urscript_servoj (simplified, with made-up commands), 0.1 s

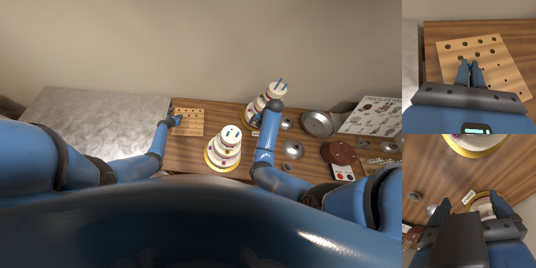R joints 11 15 93 0 -108 -150, 516 -298 235, 0 0 -100, 65 76 0, 94. L joints 10 14 52 54 -30 110, 636 227 94, 73 -27 -62, -35 -94 0, 11. Torso joints 835. Base. Camera 92 7 979, 42 5 -90, 11 -99 0
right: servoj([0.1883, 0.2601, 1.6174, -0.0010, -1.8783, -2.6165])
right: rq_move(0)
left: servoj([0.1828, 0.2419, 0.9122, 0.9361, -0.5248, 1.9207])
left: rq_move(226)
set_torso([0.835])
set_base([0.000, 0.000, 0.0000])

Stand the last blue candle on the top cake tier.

right: servoj([0.1892, 0.2597, 1.6179, -0.0007, -1.8782, -2.6173])
left: servoj([0.1486, 0.1506, 1.2011, 0.6867, -0.7014, 2.1646])
left: rq_move(235)
set_base([0.000, 0.000, -0.0001])
